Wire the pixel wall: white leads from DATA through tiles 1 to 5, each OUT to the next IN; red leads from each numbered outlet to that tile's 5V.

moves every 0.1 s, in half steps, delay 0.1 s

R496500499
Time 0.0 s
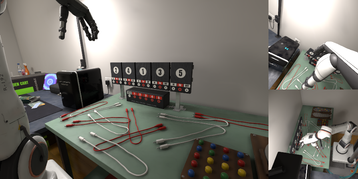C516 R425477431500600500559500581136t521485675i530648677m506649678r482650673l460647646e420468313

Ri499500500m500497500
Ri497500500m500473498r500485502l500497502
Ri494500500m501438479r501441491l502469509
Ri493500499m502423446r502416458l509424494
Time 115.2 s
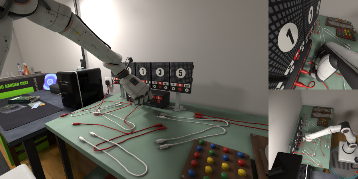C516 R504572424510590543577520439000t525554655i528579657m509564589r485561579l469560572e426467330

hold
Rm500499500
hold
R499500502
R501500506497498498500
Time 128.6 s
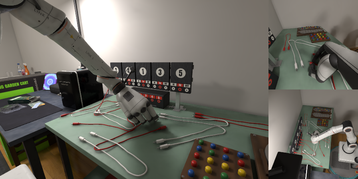C516 R513575384551583523541500409000t524552655i526578657m509564589r486560580l469560572e424464325

R487444532508478513500
R481454550509468519500
R477470563506458522500t501509496i502492496m500500501r500501500
R480496569504454522500
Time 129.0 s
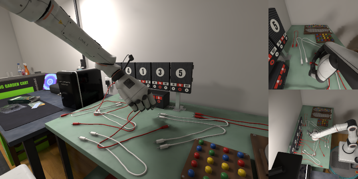C516 R510565391538586533553509416000t524552655i526578657m509564588r485561579l469560572e420461316

R485518573500456520500t501510495i502490495
R499534570500466514500t501512495i501489494
R513536564500478510500t502513494i502487493
R525526555t502515493i503486492
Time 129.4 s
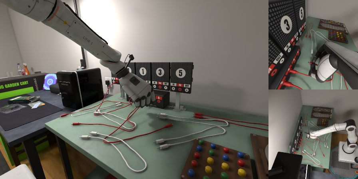C516 R507568408513590542575519436000t524553655i526578657m509564589r486561579l469560572e422462318

R529514548t502516491i503484490
R522508535
R514504522i499485490
R506502509t504517491
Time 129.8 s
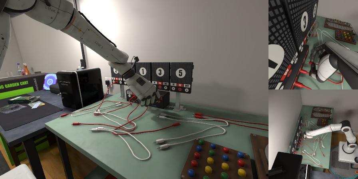C516 R512571418510590542576520438000t522553655i537576657m509564589r486561579l469560572e427466327

Rt506512494i492492495m500500499
Rt506508496i491496498r500501499
Rt507507496
Ri499493496
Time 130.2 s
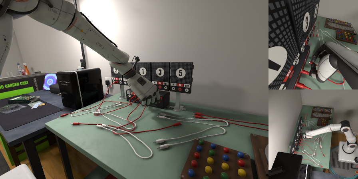C516 R513571418511590542576520438000t522553655i529577657m509564588r486561579l469560572e428467328

Rt503508496
hold
hold
R493502495
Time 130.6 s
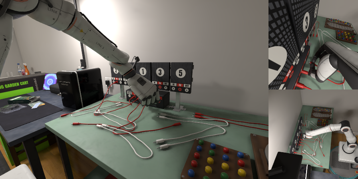C516 R513571418511590542576520438000t526552655i527577657m509564588r486562579l469560572e428467328

R488500486
R480496476
R473492469498498499500
R468488462493498495500
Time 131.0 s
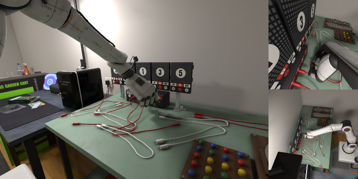C516 R511570415511590543576520438000t526552655i527577657m509564588r486562579l469560572e427465325

R465484460488496489500
R463500459482494487500t501510495i501492495m500500501r499500500
R465522460478494489500t501512494i501490494
R474540471480496493500t501513493i502489493
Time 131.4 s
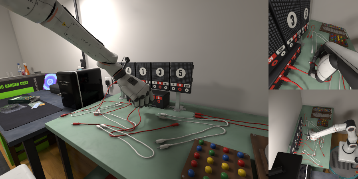C516 R504569405516593534580508440000t526552655i526578657m509564589r485562579l469560572e421462319

R483546483483498496500t501515493i502487493
R490544490488498499500t501514493i502488493
R493534495t501509495i502492496m500500499
R497520498t500508496
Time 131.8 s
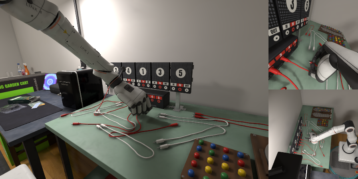C516 R501578401518595525581500442000t525553655i526578657m509564589r485561579l469560572e421463322

R497512500
R497506500
hold
R498502499
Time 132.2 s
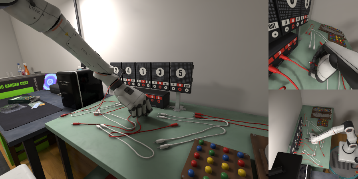C516 R501580401518595525581500441000t525553655i527578657m509564588r485561579l469560572e422464324

hold
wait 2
Rm500500501
Rt500507497i501494496m500499502r500499502l501499502
Rt500501498i500500498m500499508l501499504
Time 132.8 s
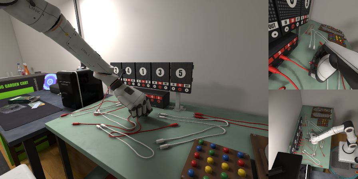C516 R501580401518595525581500441000t525553655i527578657m509564588r485561579l469560572e422464324

Rt499496499i498507499m499498512r501495509l501498507
Rt499494500i498508500m499501511r500498508l501498507
Rt499494501i498508501r500499506
Rt500495501i500503500m500500503r500500503
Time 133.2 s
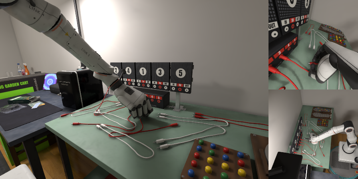C516 R501580401518595525581500441002t524550654i525584656m509562600r486557587l469557578e422464324

Rm500500502r500500503l500500502
Rt501500500m500499502r500500503l500500502
Rt500501500m500499502r500500503l500500502
Rr500500503l501500502
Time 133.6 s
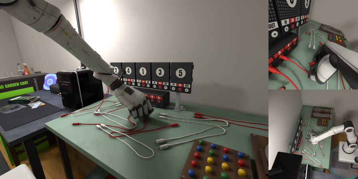C516 R501580401518595525581500441009t524545655i525587656m509563603r486558591l469557582e422464324

Rm500499502
Rm500500501r500500501l501499501
hold
Rl500499501
R497494500
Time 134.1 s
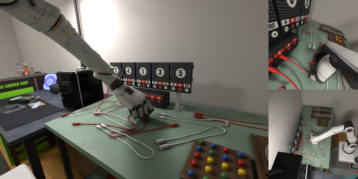C516 R501580401518595525581500442007t524546655i525587656m509562605r486557594l470556584e422464324

R496484499
R490470490
R479458475l501500500
R471458465
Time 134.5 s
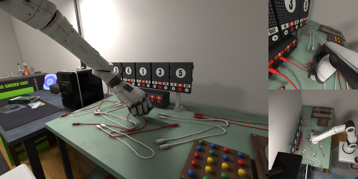C516 R500575399518595525581500442007t524546655i525587656m509562605r486557594l469555585e421462321

R470466463
R479482475
R490494490
hold
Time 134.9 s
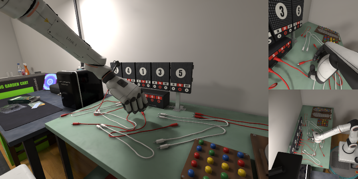C516 R495569393518595525581500442007t524546655i525587656m509562605r486557594l470555585e416459311

hold
R498502499
hold
R499502502
R504506505502496497500
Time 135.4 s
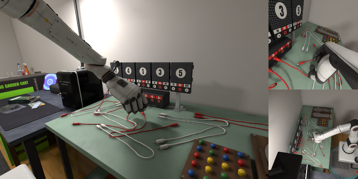C516 R495569393518595525581500441007t524546655i525587656m509562605r486557594l470555585e416459311

R507510510507490493500
R512514514513486492500
R516514519516482492500
R518516520517480490500
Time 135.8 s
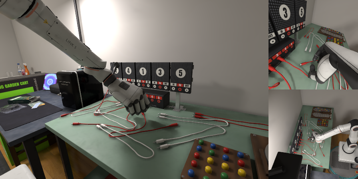C516 R497571395519593531585500447007t524546655i525587656m509562605r486557594l470555585e416459310

R519516521518480488500
R519518521520480490500
R518520520517480490500
R511522515513486492500
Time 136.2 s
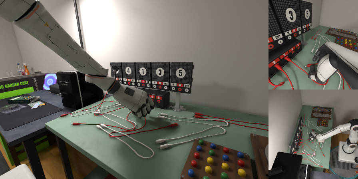C516 R502575401519586547593500462007t524546655i525587656m509562605r486557594l470555585e416459309

R507522515508492496500
R503522512
R500524507
R498518503501500498500
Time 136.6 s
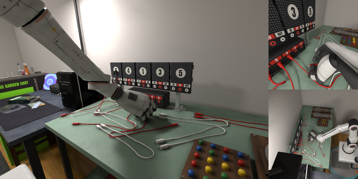C516 R504579404518583552595500468007t524546655i525587656m509562605r486557594l470555585e419460312

R497512500
Rt500501500
hold
hold
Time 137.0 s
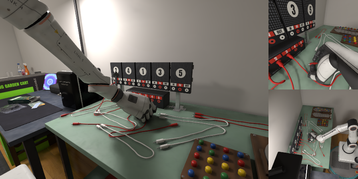C516 R504581404518583553595500468006t525547654i525587656m509562605r486557594l470555585e420460313

Rt499503500i500497500
Rt499504500i500495500
Rt499504500
Rt499503500i500495500
Rt499503500i500495500
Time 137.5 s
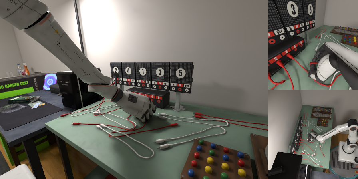C516 R504581404518583553595500468002t525550654i526583657m509562605r486557594l470555585e420460313

Rt499499500i500499500
Rt500503499i501496498m500500498r500500499l500500499
Rt500506497i501493496m500499495r500500496l501500496
Rt500508497i501492496
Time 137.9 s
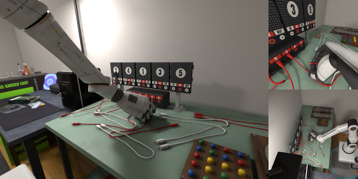C516 R504581404518583553595500468000t525551654i526580656m509562604r486557593l470556584e420460313

Rt500508497i501493497m500500495r500500496l501501496
Rm500500495r500500496l501501496
Rr500500496
Rt500508497m500500496r500501496l500501497
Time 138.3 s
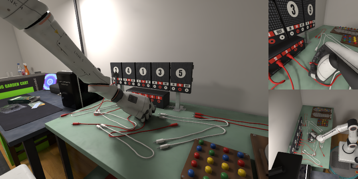C516 R504581404518583553595500468000t525552654i526578655m509561597r486557587l470557579e420460313

Ri501493497m500500496r500501496l500501497
hold
R499502502m500501496r499501496l500501497
R499496502
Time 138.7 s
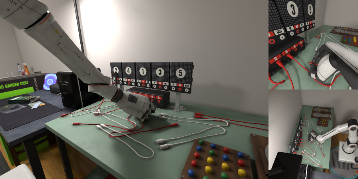C516 R504581404518583553595500468000t525552654i526578656m509561593r486558583l470558575e420460313

R497488500
R497476500t500507497i501494497m500502498r500502498l500501498
R499460502503502500500t500504498i501496498
R499448502503506502500t500504499i501497499r500502499l500501500
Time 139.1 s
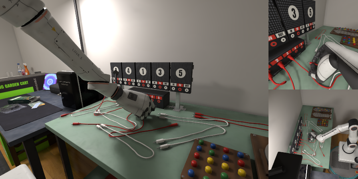C516 R504578404518583553595500468000t525552654i526578656m509563590r486559581l469559573e419460312

R500440503504516505500m500500501r500501501l501500501
R501444506507526510500t500504498i500496498
R500474510506534519500t500505498i500495498r500501500
R502504518503534524500i501494497
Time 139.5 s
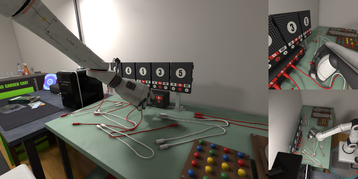C516 R505565405522581554589507454000t525552655i526579657m509564590r486561581l469559573e415458307

R511530533498526523500t500506497m500500499r499501499l500500499
R521540542497518518500t501507496i502493496
R529532545t501508496i501492496
R530516544r500500499
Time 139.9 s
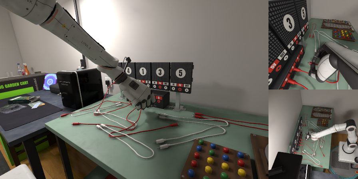C516 R507570411519585550578518439000t525553655i526579657m509564589r486561580l469559572e421462318

R523504534500500500500
R513502519
R504500508t500507497
Rt500506497i501494497
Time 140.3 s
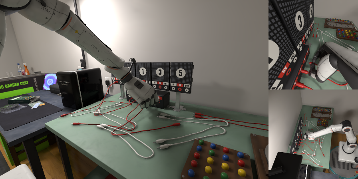C516 R513572418518585549577518439000t525553655i526578657m509564589r486561579l469559572e426465326

R497500500t500504498i501496498
R497502500501500498500m500500501r500500501l501500501
hold
Rm500500502l501499502
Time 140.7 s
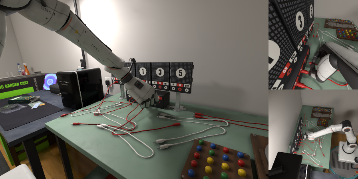C516 R513572419519585549577518439000t525552655i526578657m509564590r486561580l469559572e426465326

hold
hold
R500498503500502500500
R504496505497504500500
R505498506497504500500
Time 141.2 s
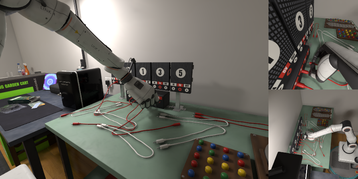C516 R513572419519585549577518439000t525552655i526578657m509564591r486561581l469558574e426465326

R506500509497504500500
R504498508
R503498507
R499498504
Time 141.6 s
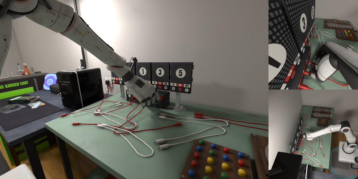C516 R515571420520586547575518436000t525552655i526578657m509564591r486561581l469558574e427467329

R498496503
hold
R499498502
R499502502
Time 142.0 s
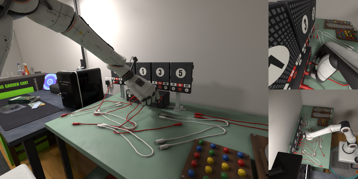C516 R515570421520586547575518436000t525552655i526578657m509564591r486561581l469558574e427467329

R499504502r500499500
R499506502
R500504503i501495497m500500499r500500499l500501500
Rt501505498i501494497l500501499
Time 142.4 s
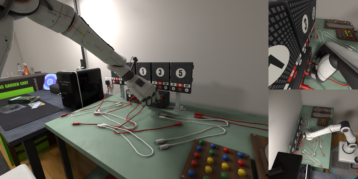C516 R515571421520586547575518436000t524552655i526579657m509564591r486560581l469558574e428467329

Ri501495497
R499500502i501494497m500500499
Rt501506498r499501499
Rt501507497i501493496
Rt501508497i501492496
Rt502511495i502489494
R499500502t503520490i504481489m500500502r500499501l501499501
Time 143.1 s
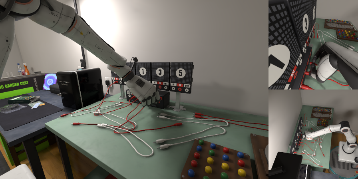C516 R516571422520586547575518436000t524553655i526578657m509564590r485561580l468559573e428467329

Rt505527484i506474482m500500501
R502500504t505528484l501500500
R503500507i506473481m500500499r500501499
R505498511
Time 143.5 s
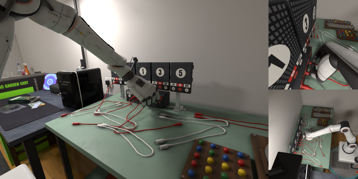C516 R516571422520586547575518436000t524553655i526578657m509564591r485560581l469559573e428467330

R506496512m500500499
R508496513
R508496513
hold
